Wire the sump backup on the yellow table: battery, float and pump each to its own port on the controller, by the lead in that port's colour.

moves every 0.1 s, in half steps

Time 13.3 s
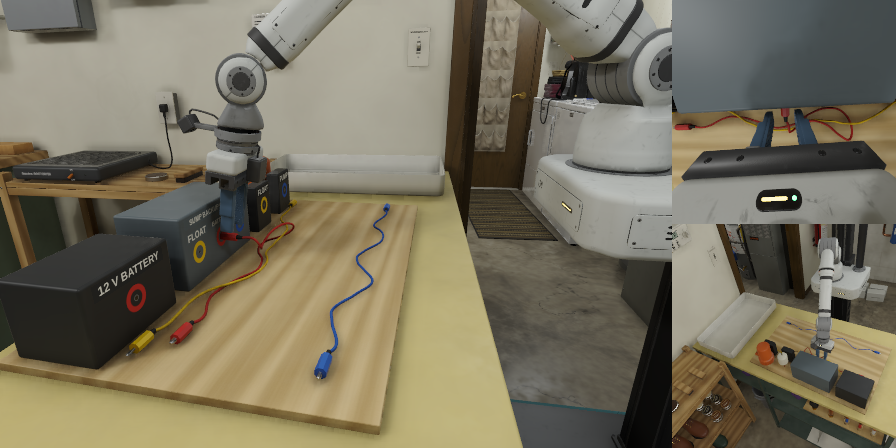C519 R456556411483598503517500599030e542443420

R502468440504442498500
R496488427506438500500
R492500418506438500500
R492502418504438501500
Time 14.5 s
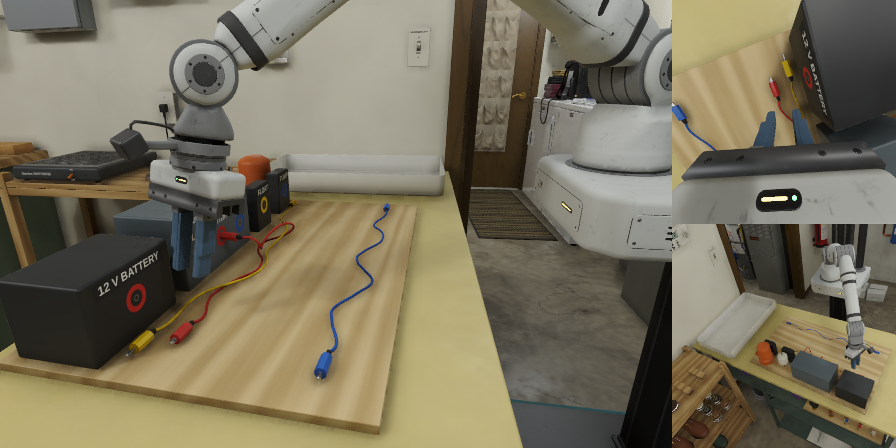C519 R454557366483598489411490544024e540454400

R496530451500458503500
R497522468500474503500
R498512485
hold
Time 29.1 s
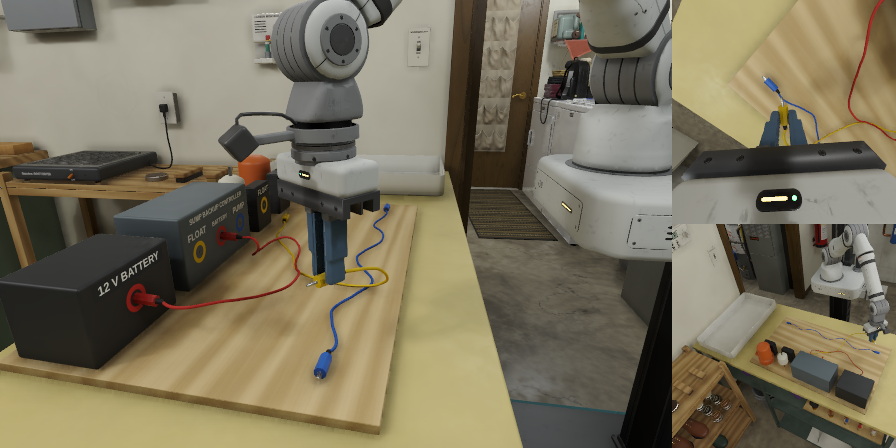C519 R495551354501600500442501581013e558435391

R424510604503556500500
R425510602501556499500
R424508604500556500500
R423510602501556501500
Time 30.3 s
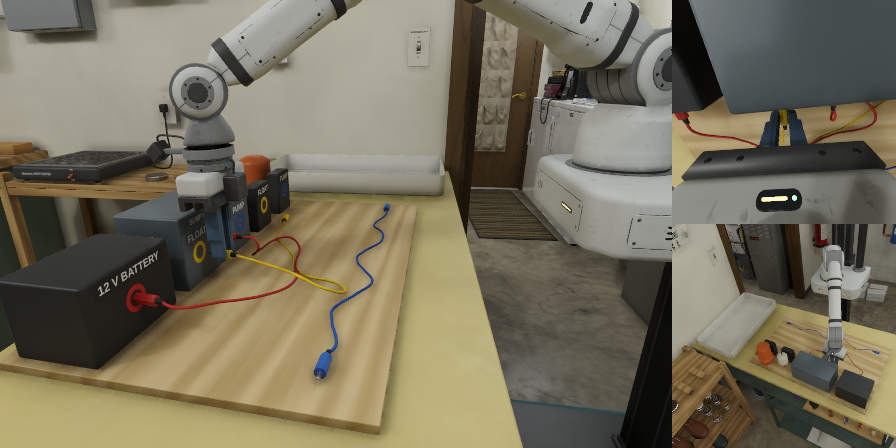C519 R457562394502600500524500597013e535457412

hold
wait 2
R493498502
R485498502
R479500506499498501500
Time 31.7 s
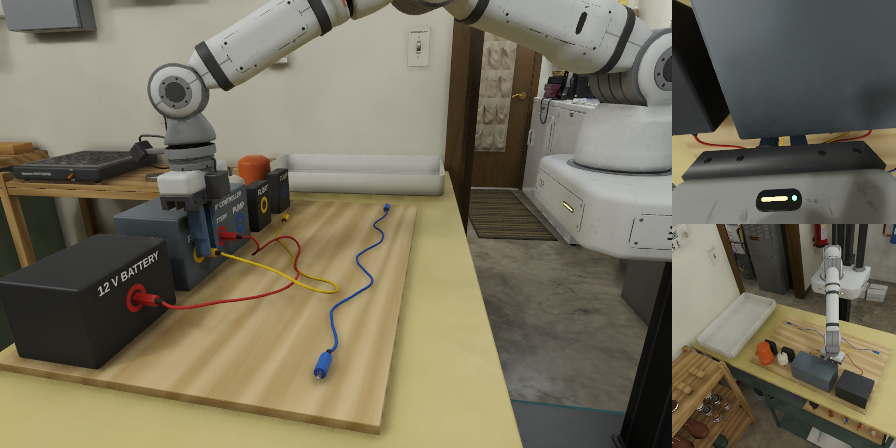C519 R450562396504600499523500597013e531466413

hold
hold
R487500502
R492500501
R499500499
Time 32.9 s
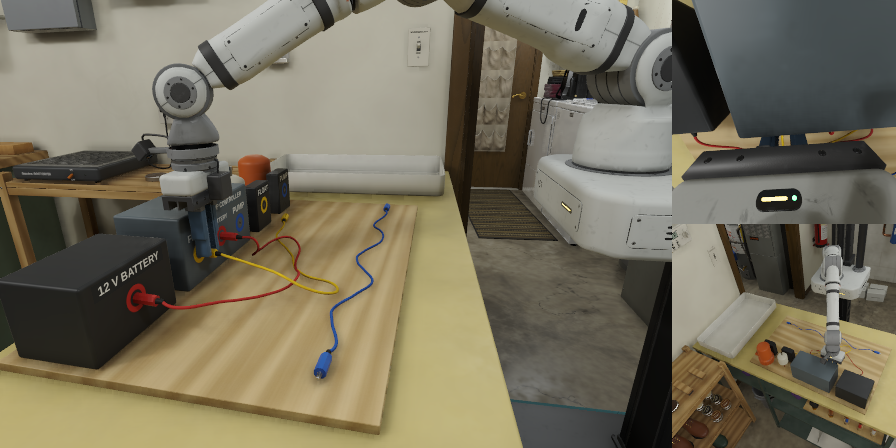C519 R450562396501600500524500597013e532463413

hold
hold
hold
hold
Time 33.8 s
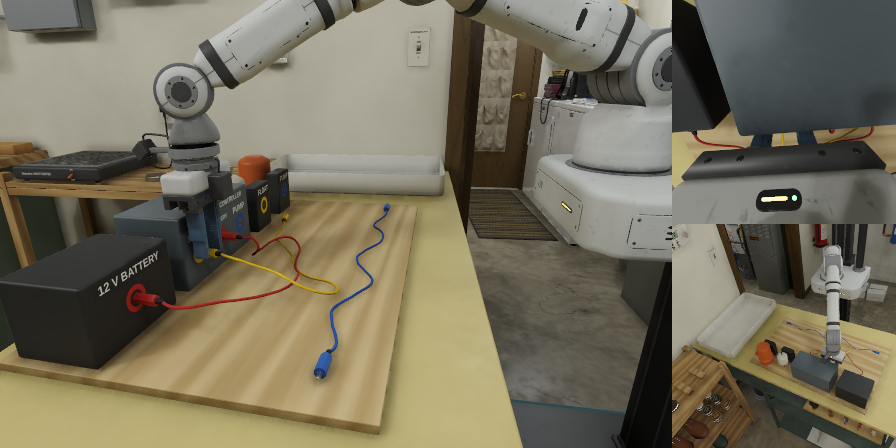C519 R451562395501600500523500597029e533463413

R511466502500502500500
R524450521496518502500
R535450547492538503500
R539466577490552505500
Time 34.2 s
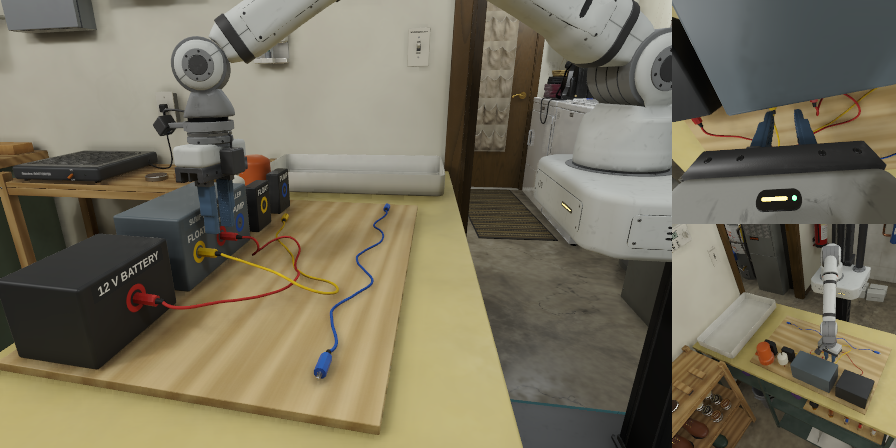C519 R456553402499600496540504592029e537452416

R540488594489556506497
R537502603491556508500
R537504605491556508500
R537502603492556509500
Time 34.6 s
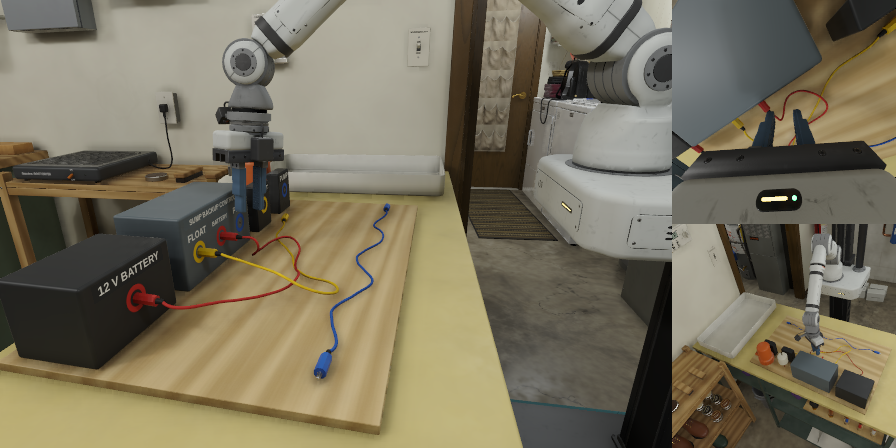C519 R463553423491599490572513569026e543440428

R536502604494558510500
R536502607495558512500
R536504607495556512497
R533510607495556512500
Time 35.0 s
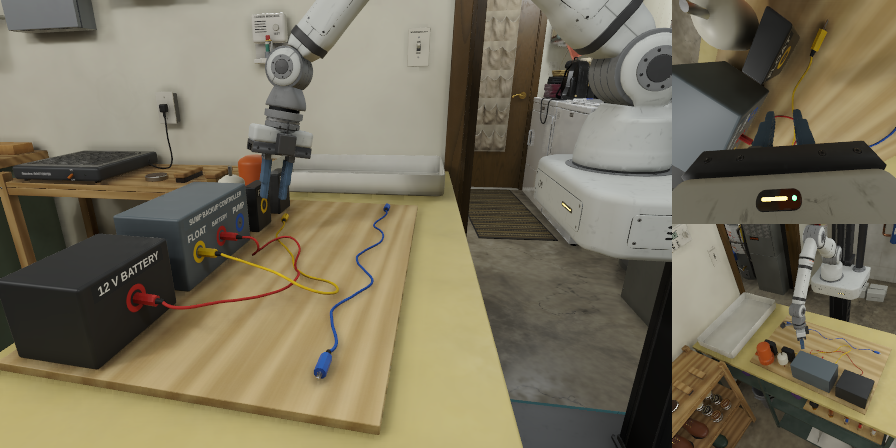C519 R470553444480598492591522535025e549433439

R530518604498556511500
R526530598499554513500
R519538587501548511500
R512538564501536508500
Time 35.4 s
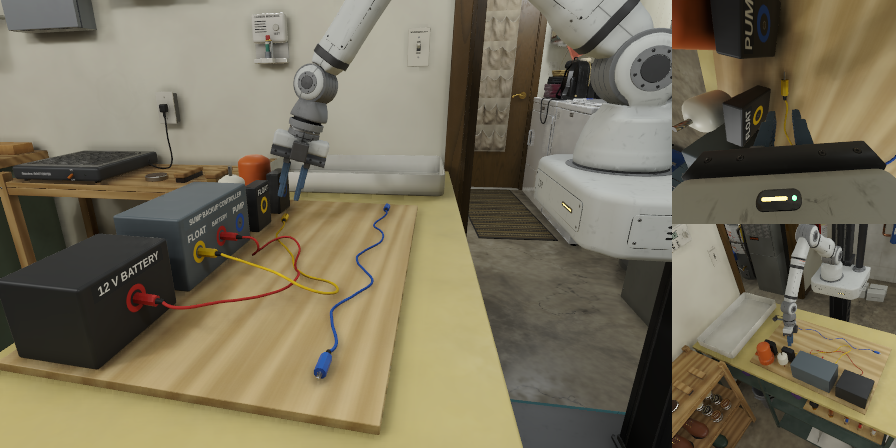C519 R474560463470595500595530500023e551433448

R507528541502522504500
R504516520
hold
hold
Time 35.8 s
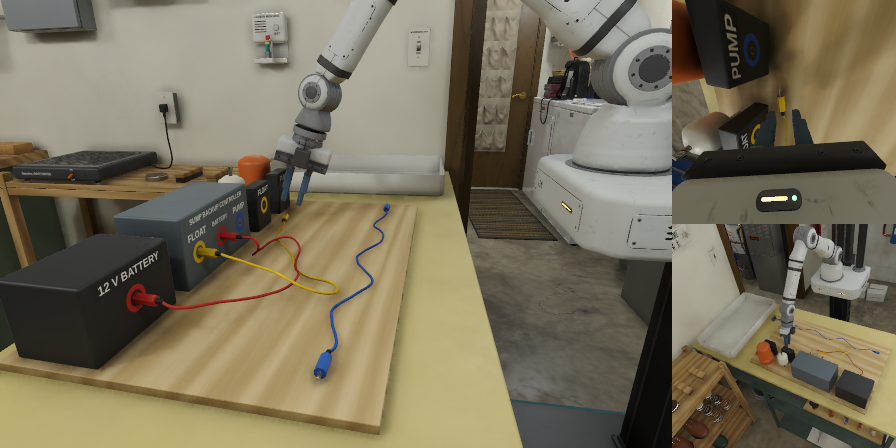C519 R474563467469595502595531494023e550435451

hold
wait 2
R493510502
R486524504
R483538504
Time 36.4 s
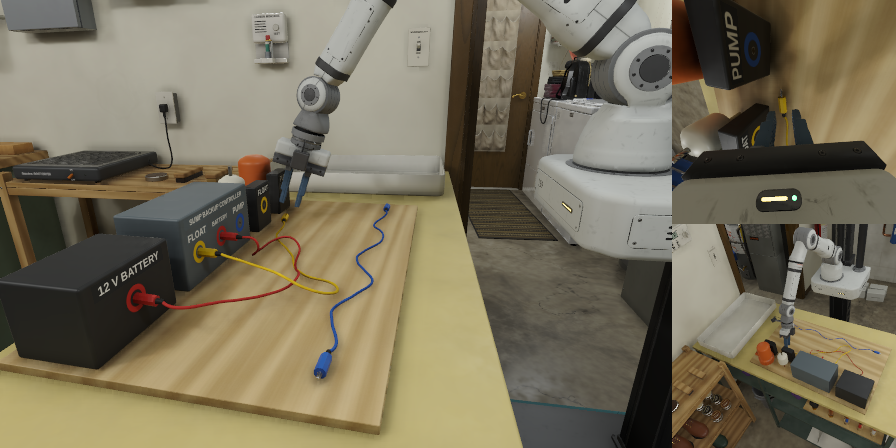C519 R473565468469595502595531494023e549437451

R483542504
R487534502
R492524501
R496512499
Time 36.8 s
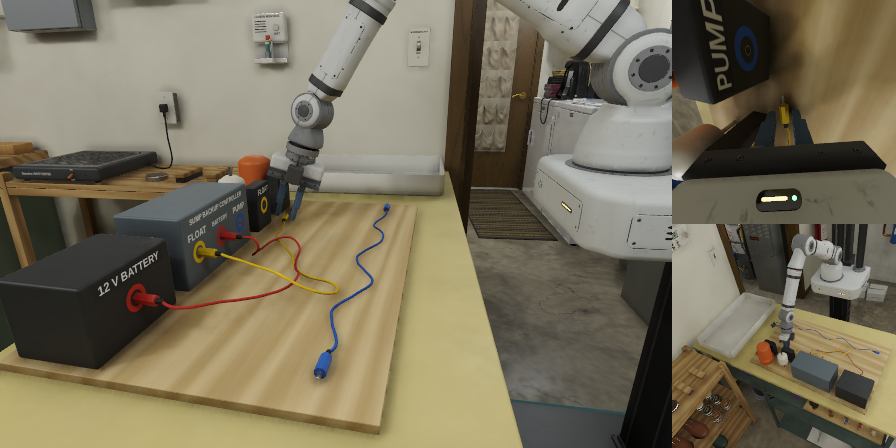C519 R470572468469595502595531494023e544442452

R499504499499500501500
hold
R501500501500500500477
hold
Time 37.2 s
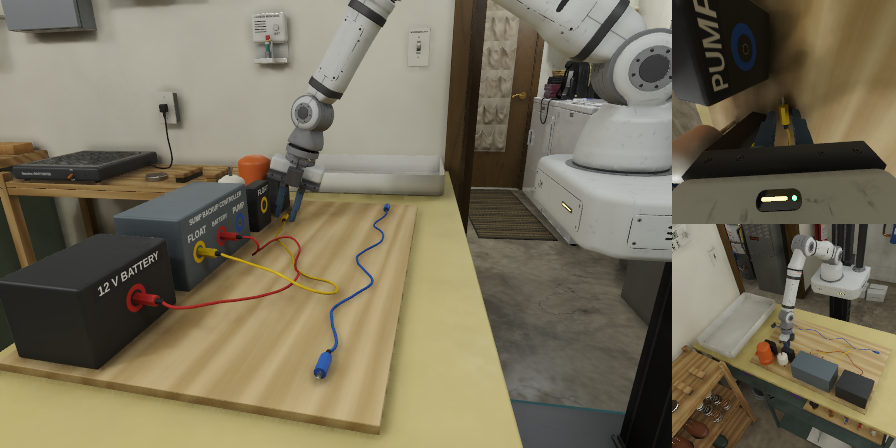C519 R470572468469595502595531494022e544443453

hold
hold
hold
hold
R505486497499496499500
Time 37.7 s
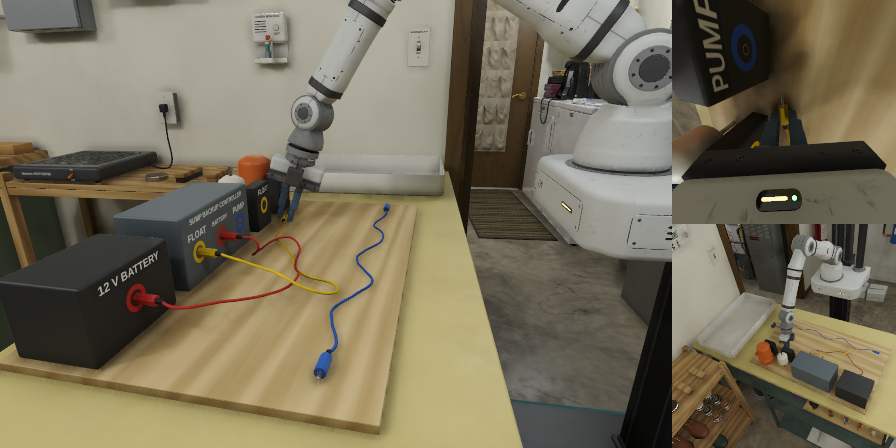C519 R470572468469595502595531494013e544443453

R510474495500488497500
R512466492500470494500
R514470491499452489500
R514470491502440486500
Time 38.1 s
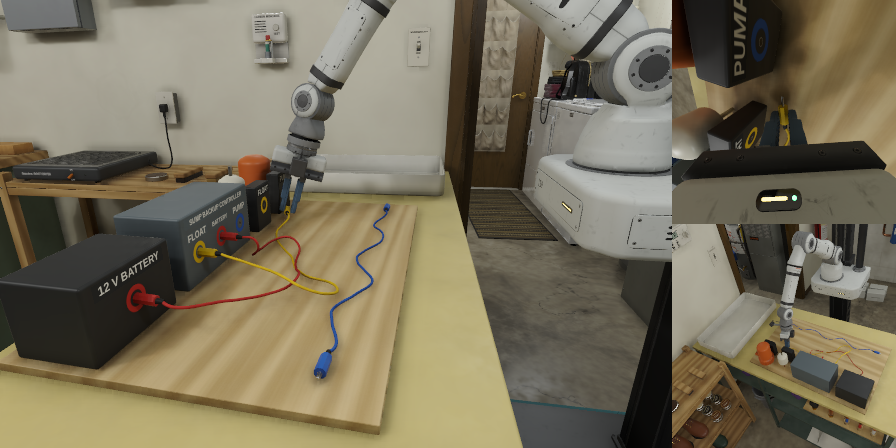C519 R472568467472596498596528508013e547439453

R514470491503438484500
R513470485505436486500
R514474481506436487500
R511480475508436488500
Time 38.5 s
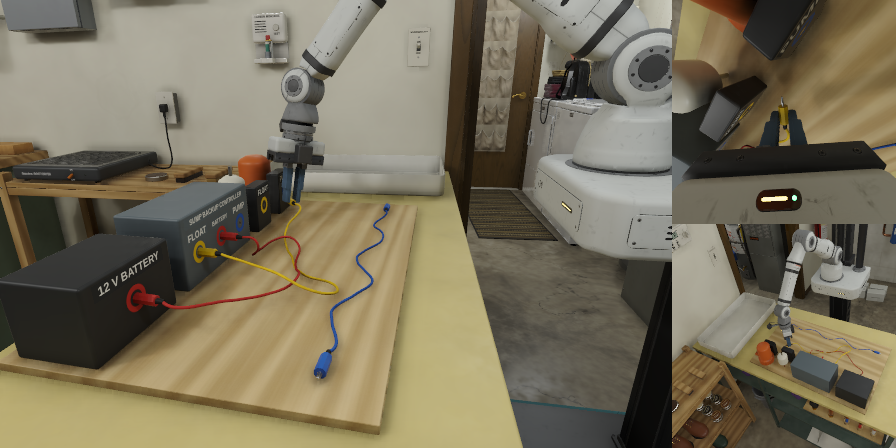C519 R475561464486599491583517554013e548438452

R508486473508438488500
R500496470509438490500
R495504472511438491500
R487508478512438492500
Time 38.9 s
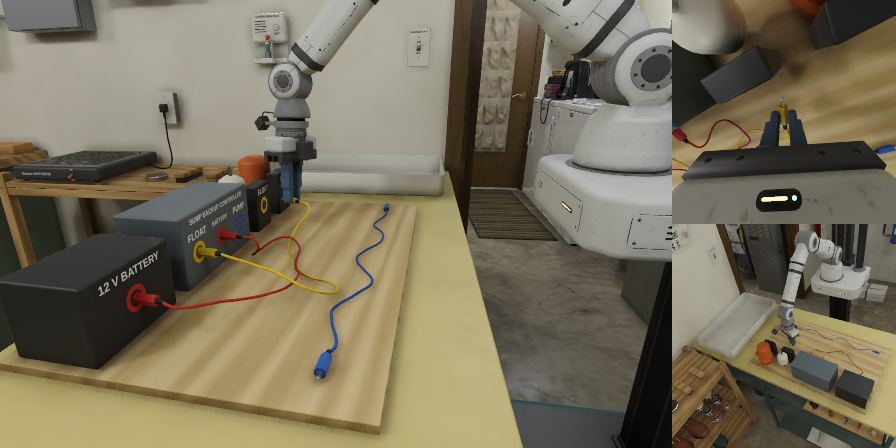C519 R476560458497600494552507585013e546439448

R479508487511444494500
R474508496508460497500
R476508503504476498500
R486504504
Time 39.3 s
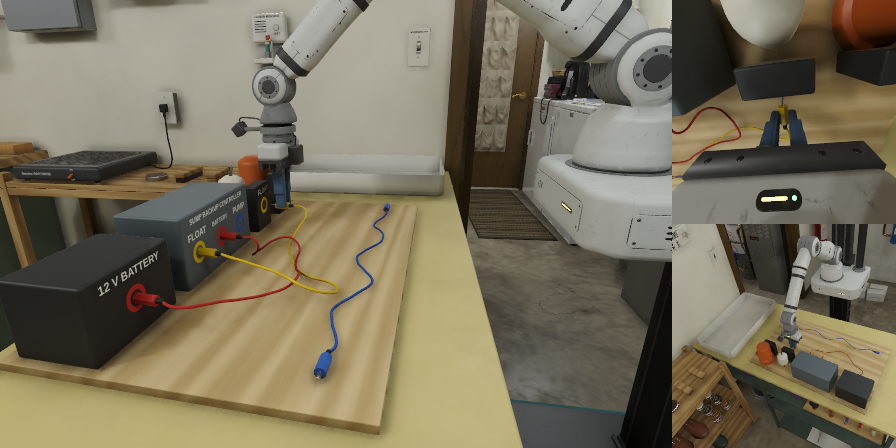C519 R471562457501600500525500597013e542443445

hold
R499500499501500501500
hold
hold
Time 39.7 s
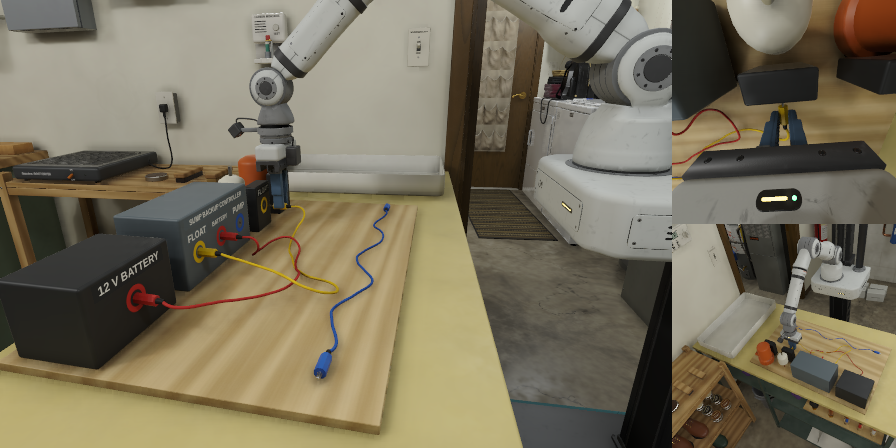C519 R471562457500600500523500597013e542444445

hold
R493498502
R486498504
R480500504
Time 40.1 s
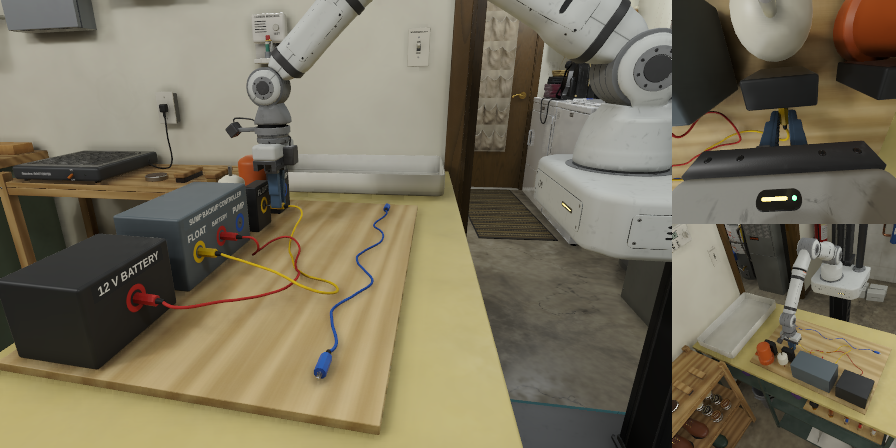C519 R469562457501600500523500597013e541445445

R479500506
R476500506
R472502507
R473502506500498503500
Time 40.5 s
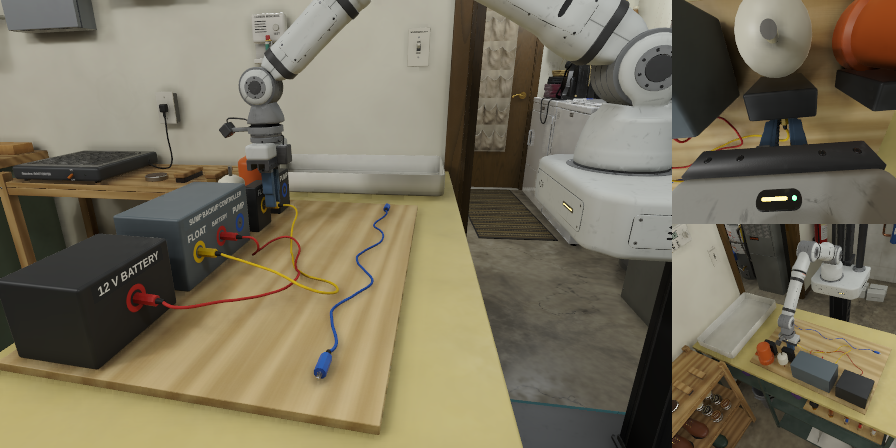C519 R466561458502600500523500597013e539448446

R471502506
R473502506
hold
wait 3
R486500504
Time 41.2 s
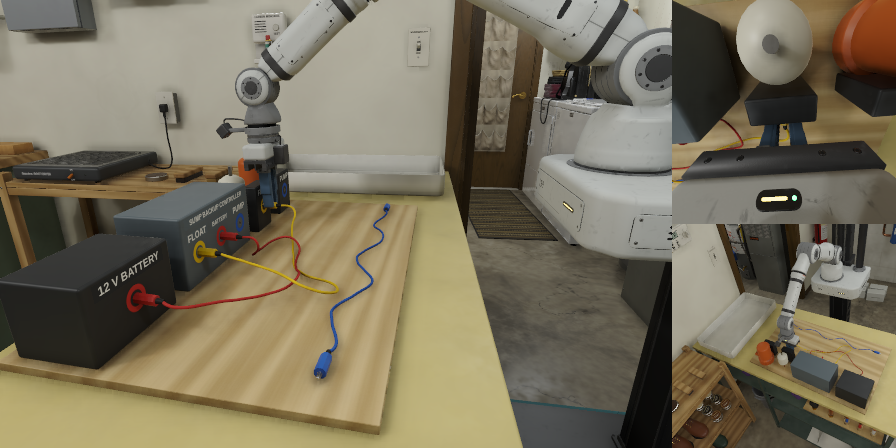C519 R465562458503600500523500597012e538450446

R492500503
R497498500
R503498500
hold
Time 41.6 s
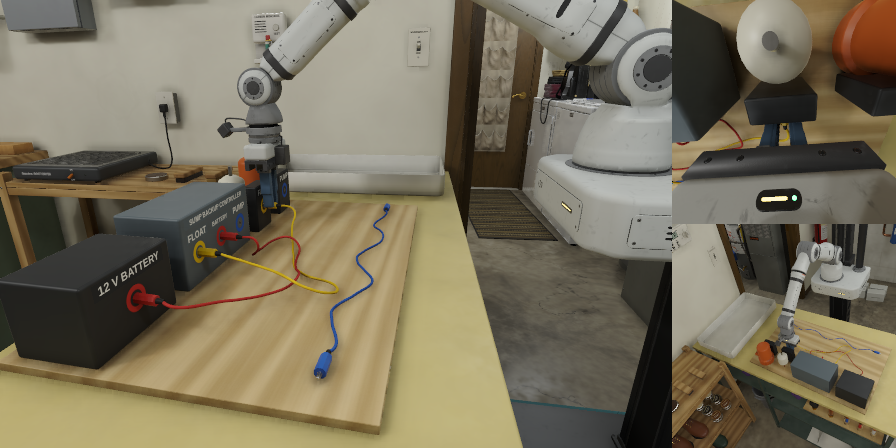C519 R465562458501600500523500597012e539448446

hold
hold
R503498500500500500517
hold
hold
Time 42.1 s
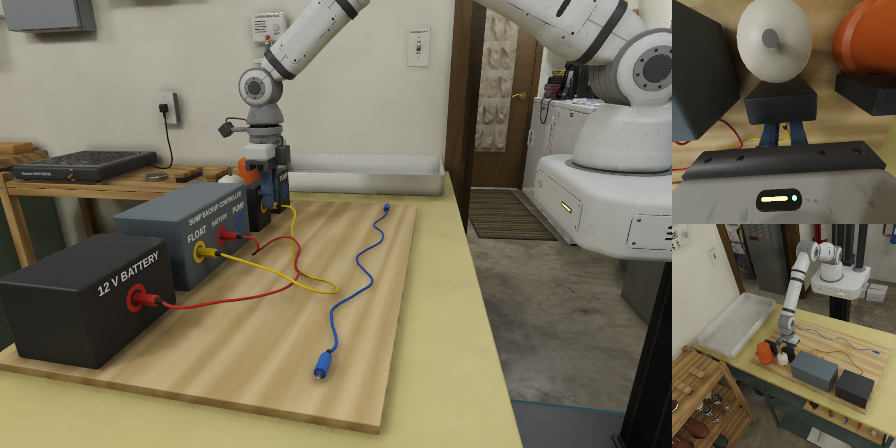C519 R465562458500600500523500597018e539448446

hold
hold
hold
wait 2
R507480498
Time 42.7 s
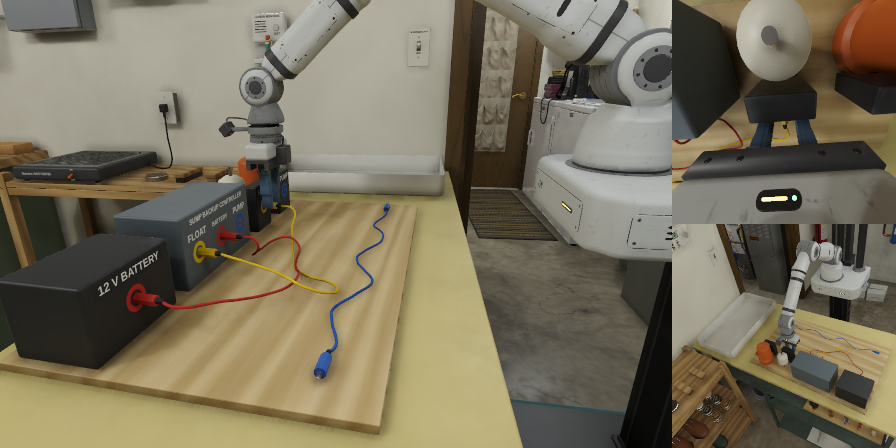C519 R466562458500600500523500597029e540447446

R514462491500498500500
R522450460500482503500
R529456425500466506500
R530472393501456508500
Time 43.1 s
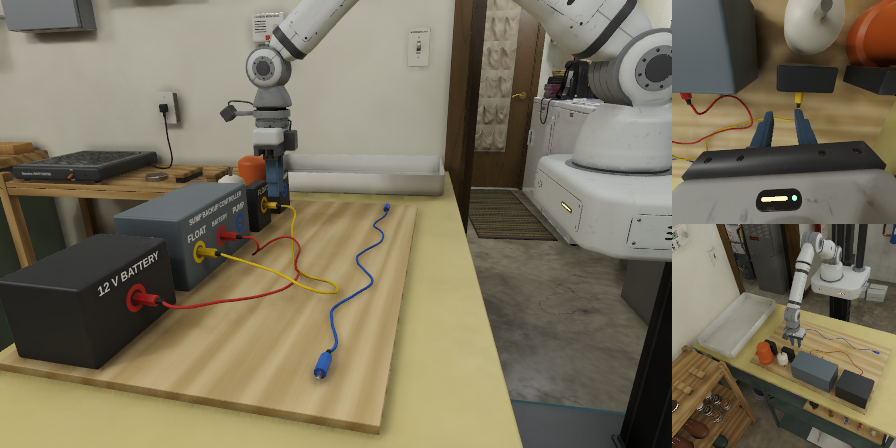C519 R469554451498600500511500599029e545439441

R530488379501452508500
R526500374499450507500
R526502371499452507500
R526502371496452507500
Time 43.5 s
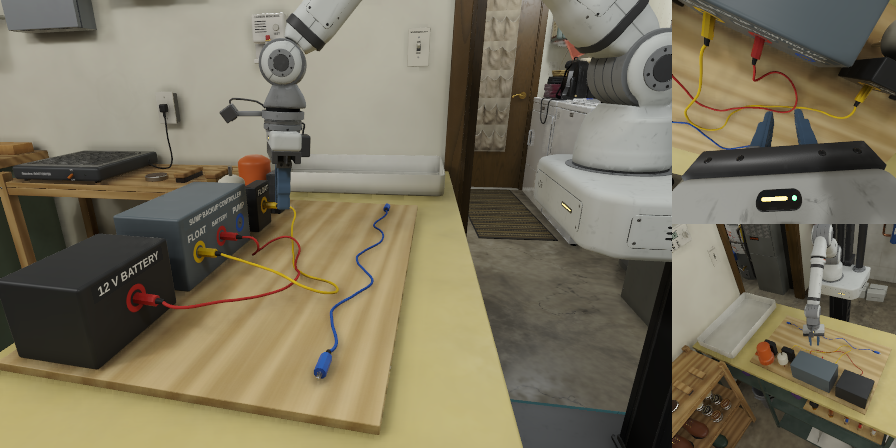C519 R476552422492600498474499597029e550432429

R526502371496452507500
R526504371496452507500
R528502369496452507500
R528500369495450506500
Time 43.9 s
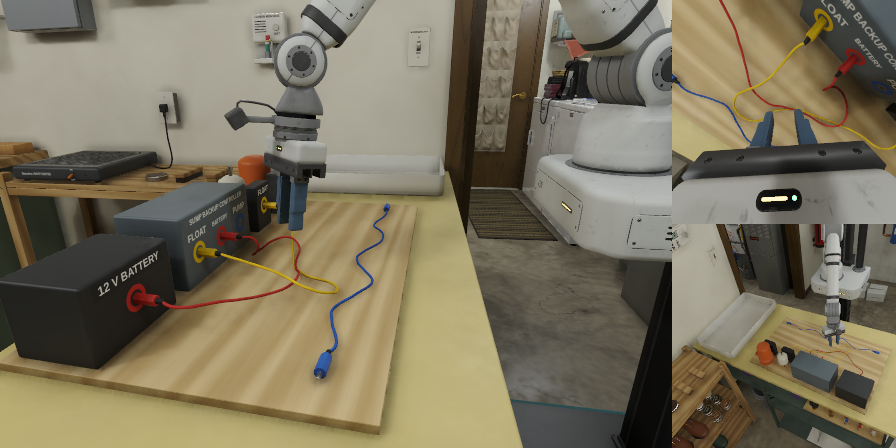C519 R482553396488599493443499582029e553429417

R529502371493450505500
R529502371493452505500
R528502369492452506500
R528506369492452506500
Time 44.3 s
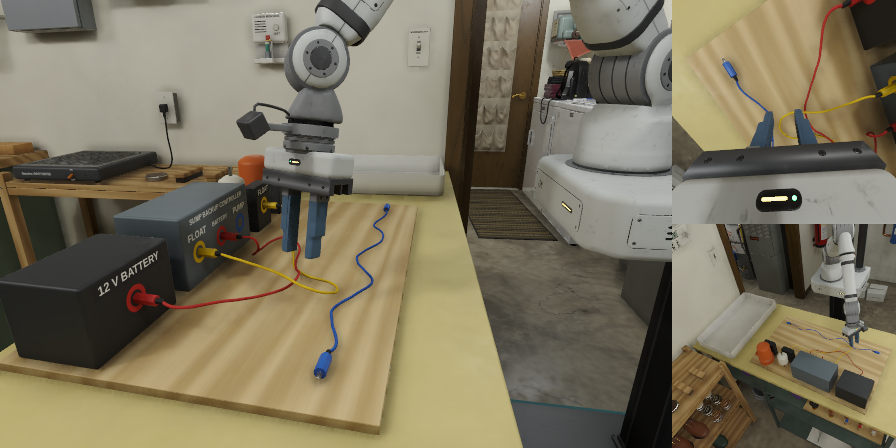C519 R488553373488598485421500561029e556429405

R528514372492452503500
R528528381492454503500
R526540392493456502500
R521540422494468500500
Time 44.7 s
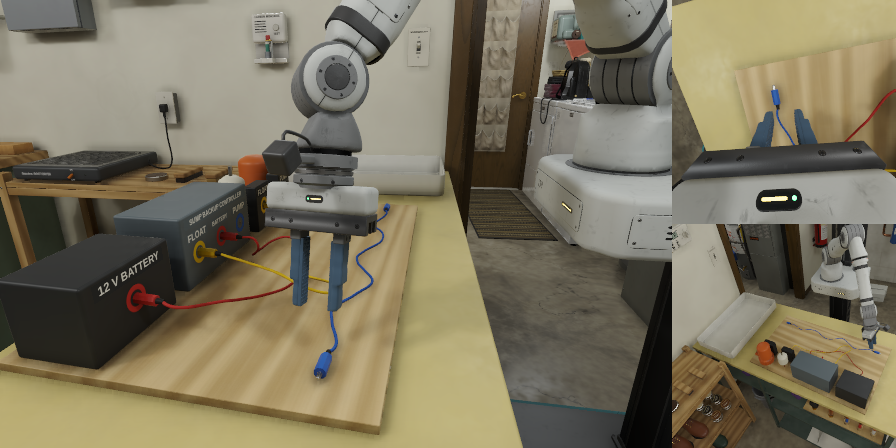C519 R494559346493597477404500529029e556435394

R511530451496482502500
R506516478496492502500
hold
hold
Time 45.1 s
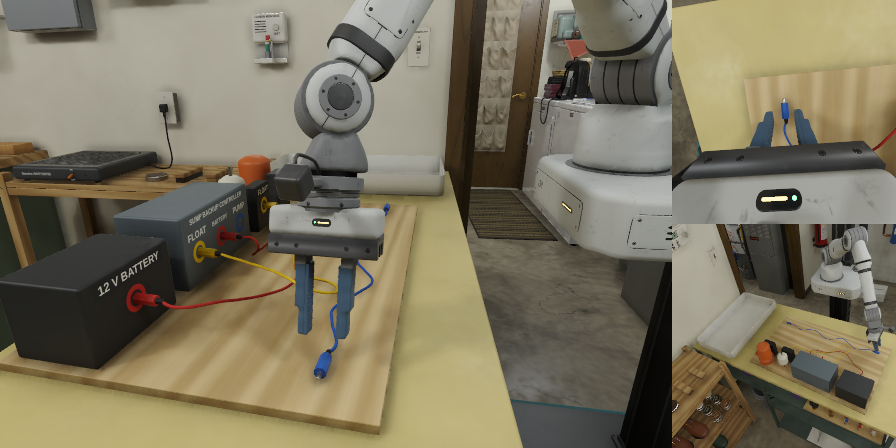C519 R496563342494597475403500524029e555439390

hold
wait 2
R499512501
R499526501
R499540501
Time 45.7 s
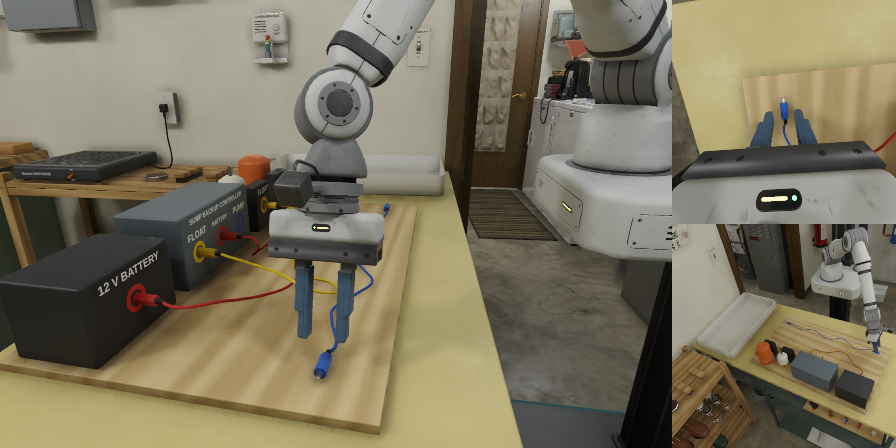C519 R496565342494597475403500524029e554440390

R497544500
R500538500
R500526500
hold
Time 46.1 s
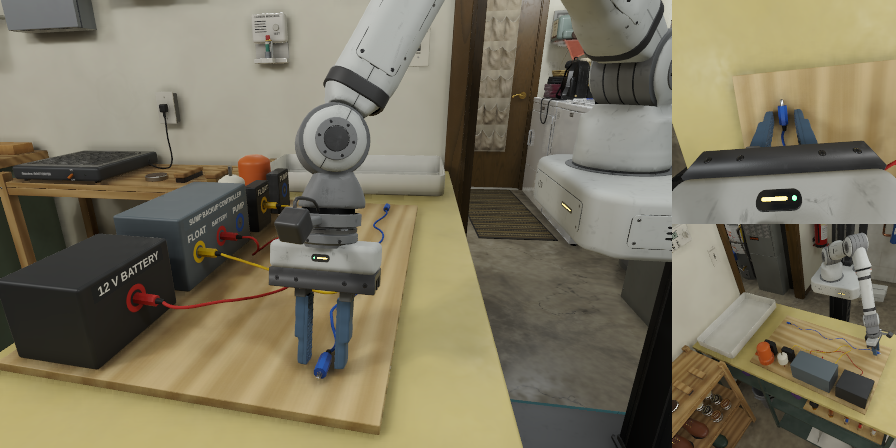C519 R495573342494597475403500524029e551445388

R500502500
hold
R500500500501498499471
hold
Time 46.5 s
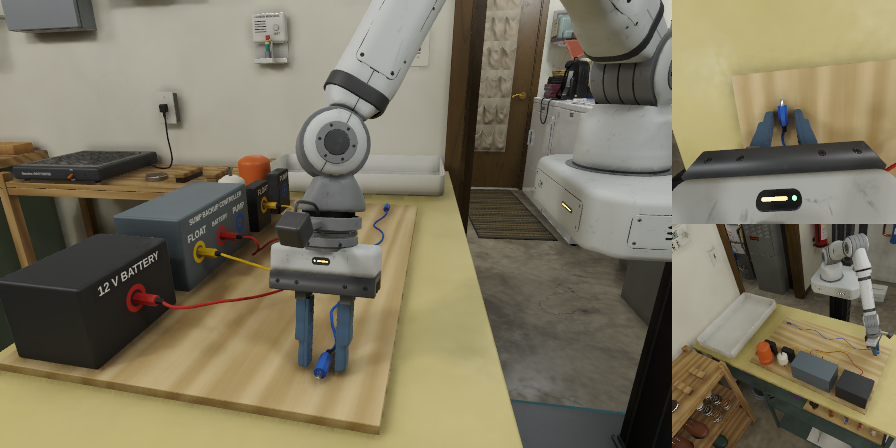C519 R495573342494597475403500524029e551445388

R500500500500500500500
hold
hold
hold
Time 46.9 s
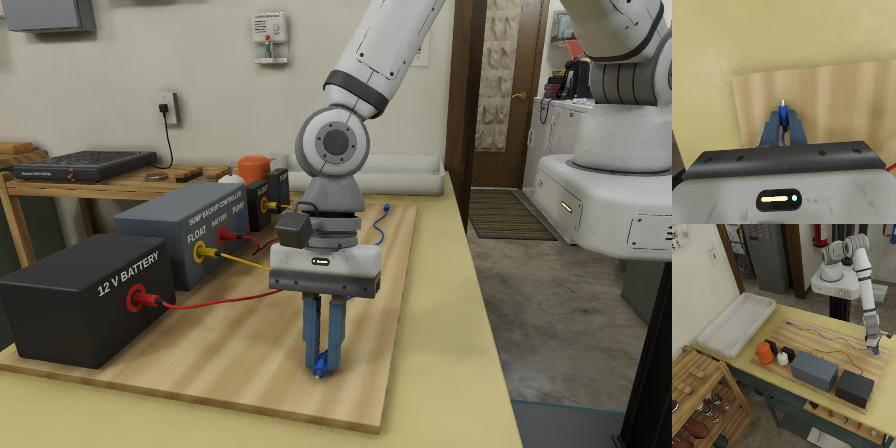C519 R495573342494597475403500524013e551445388

hold
hold
R498482509500504500500
R493462520500510500500
R486436543500528500500
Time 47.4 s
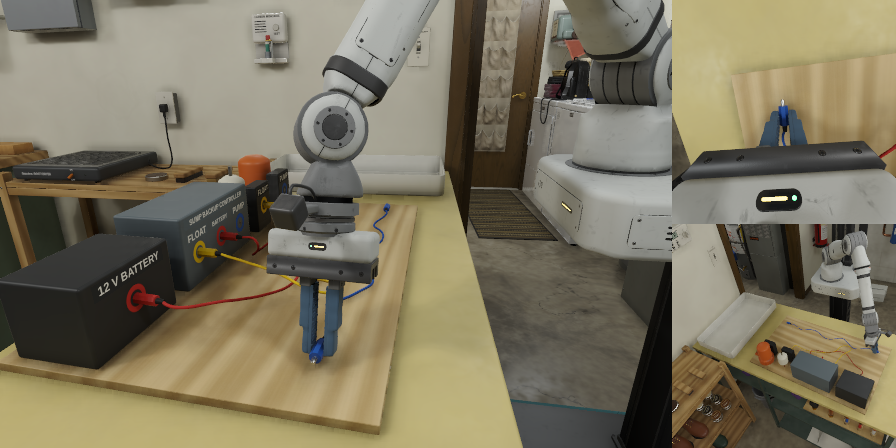C519 R494568345493597475404500528013e552443390

R478426566500546500500
R472434592501558501500
R467458612503560500500
R465482624501562499500
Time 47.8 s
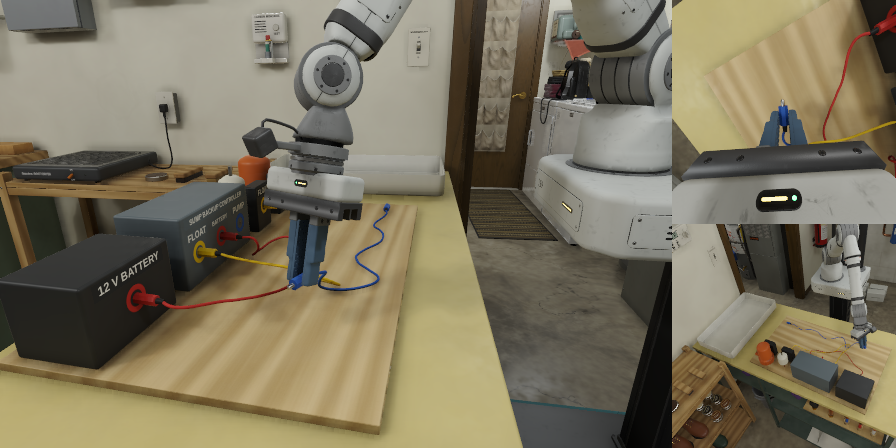C519 R488557364484597480423500563013e556432400

R465496627501562499500
R465500627500562500500
R467502628501562501500
R465502630501562501500
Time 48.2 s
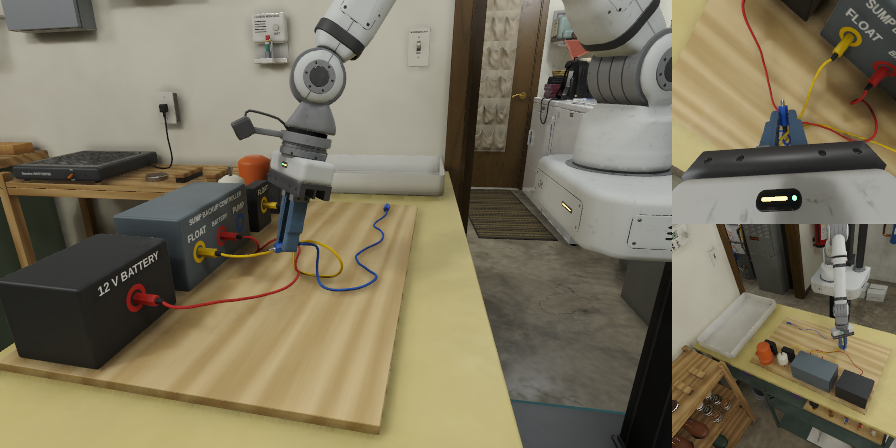C519 R481557387478597487452500588013e554430411

R465502630503562500500
R467500628501562499500
R465502627500562500500
R459510619501560501500
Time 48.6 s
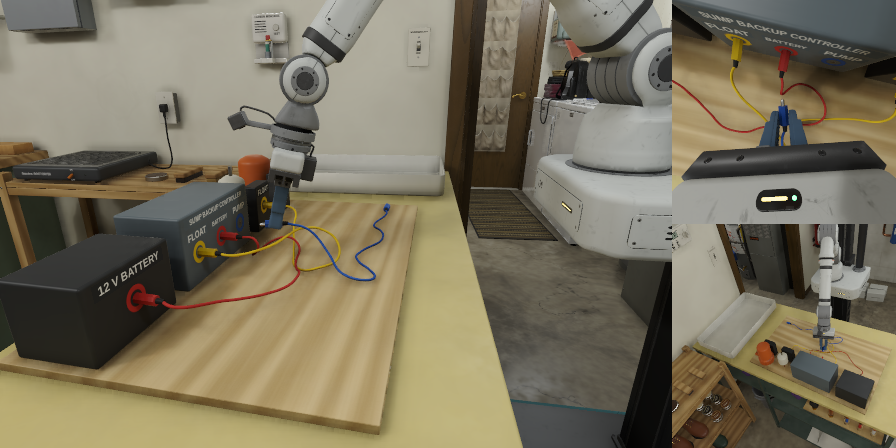C519 R474557413475597498493501600013e551431422

R454520603501554501500
R456526568501540501500
R465524536500522500500
R479514511500508500500
